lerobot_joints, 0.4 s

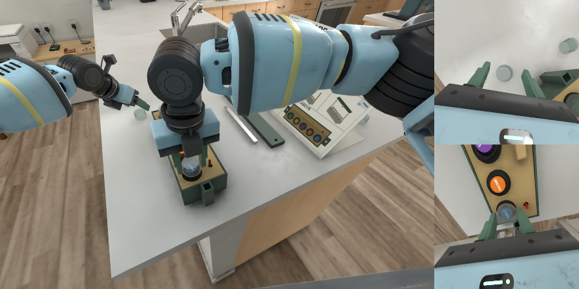R joints 126 11 -94 98 102 -86 70, 428 25 1017, 0 2 -100, 29 -96 -2, 41. L joints 111 33 -90 65 83 -52 10, 737 215 969, 53 -25 -81, -41 -91 1, 68. Torso joints 432. Base. Head -6 47. Camera 180 -8 1342, 68 -7 -73, -10 -100 0
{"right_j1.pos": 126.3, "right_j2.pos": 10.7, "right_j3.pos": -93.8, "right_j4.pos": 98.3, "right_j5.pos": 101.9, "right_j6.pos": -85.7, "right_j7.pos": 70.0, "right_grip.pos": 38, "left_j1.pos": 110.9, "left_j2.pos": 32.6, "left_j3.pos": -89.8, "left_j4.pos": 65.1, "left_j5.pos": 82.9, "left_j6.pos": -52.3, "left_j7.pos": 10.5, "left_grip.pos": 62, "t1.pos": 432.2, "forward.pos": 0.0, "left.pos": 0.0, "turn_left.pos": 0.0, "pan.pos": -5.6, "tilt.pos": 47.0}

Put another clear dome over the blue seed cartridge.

{"right_j1.pos": 125.4, "right_j2.pos": 10.5, "right_j3.pos": -95.1, "right_j4.pos": 98.1, "right_j5.pos": 101.1, "right_j6.pos": -84.6, "right_j7.pos": 79.7, "right_grip.pos": 29, "left_j1.pos": 107.6, "left_j2.pos": 32.1, "left_j3.pos": -89.9, "left_j4.pos": 64.1, "left_j5.pos": 81.3, "left_j6.pos": -49.4, "left_j7.pos": 10.4, "left_grip.pos": 62, "t1.pos": 432.2, "forward.pos": 0.1, "left.pos": 0.2, "turn_left.pos": 0.0, "pan.pos": -5.6, "tilt.pos": 47.0}
